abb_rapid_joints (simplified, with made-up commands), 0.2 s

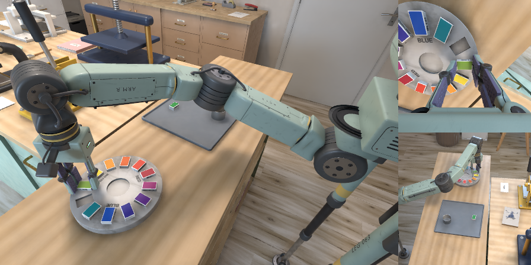R joints -3 107 -85 61 -77 103 -53, 742 355 39, 0 0 -100, 87 48 0, 33. Torso joints 569. Base. Camera 382 518 466, 32 -69 -64, -89 -46 5
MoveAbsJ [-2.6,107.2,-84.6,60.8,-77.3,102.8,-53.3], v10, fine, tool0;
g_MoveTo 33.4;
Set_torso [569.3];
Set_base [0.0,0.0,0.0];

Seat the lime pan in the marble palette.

g_MoveTo 43.6;
Set_base [0.0,0.1,0.0];
